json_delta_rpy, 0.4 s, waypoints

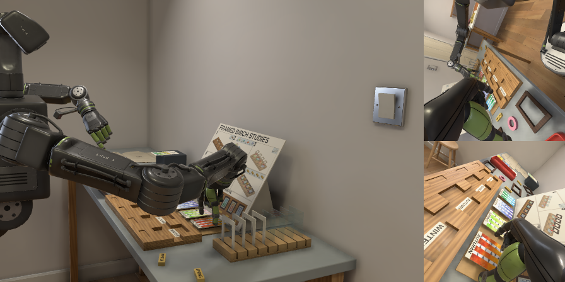R 533 -126 39, 0 1 -100, -1 100 1, 52, tips 15 1 124, 15 93 126, 6 44 74, -10 40 66, -22 39 60. L 318 334 171, 44 -3 -90, 8 100 1, 64, tips 15 7 124, 15 -100 125, 6 -44 75, -10 -40 66, -22 -39 59. Base. Camera 19 -1223 461, 42 89 -16, 91 -42 3

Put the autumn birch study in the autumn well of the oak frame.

{"right": {"position": {"x": 0.7, "y": 1.7, "z": -17.3}, "thumb": {"thumb_x": 0.0, "thumb_y": -0.3, "thumb_z": 0.0}, "index": {"index_x": 0.1, "index_y": -0.6, "index_z": -0.2}, "middle": {"middle_x": 0.0, "middle_y": 0.0, "middle_z": -0.1}, "ring": {"ring_x": 0.0, "ring_y": 0.0, "ring_z": 0.1}, "little": {"little_x": 0.2, "little_y": 0.1, "little_z": 0.0}}, "left": {"position": {"x": 0.2, "y": 0.1, "z": -0.1}, "thumb": {"thumb_x": 0.0, "thumb_y": 0.1, "thumb_z": 0.0}, "middle": {"middle_x": -0.2, "middle_y": 0.0, "middle_z": 0.4}, "ring": {"ring_x": 0.0, "ring_y": 0.0, "ring_z": 0.1}, "little": {"little_x": 0.2, "little_y": 0.0, "little_z": -0.2}}, "base": {"forward": -0.1, "left": 0.1, "turn_left": 0.0}}
